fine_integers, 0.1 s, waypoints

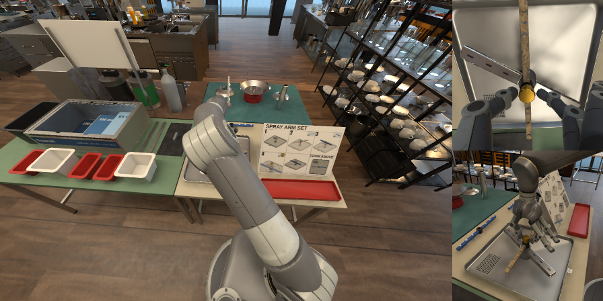R 555 391 110, 0 0 -100, -99 -14 0, 36, tips 0 -31 176, 30 122 159, 0 28 179, -30 122 159. Base. Camera 13 179 790, 60 19 -78, 30 -95 0
55524,39129,11016,23649,-20629,-53,3622,0,-3117,17574,3034,12225,15924,0,2836,17851,-3034,12239,15912,0,0,0

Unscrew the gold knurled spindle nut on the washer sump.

55528,39142,10942,23709,-20547,-56,1273,0,-2017,17574,3034,12378,15760,0,2136,17751,-3034,12378,15760,1,0,0
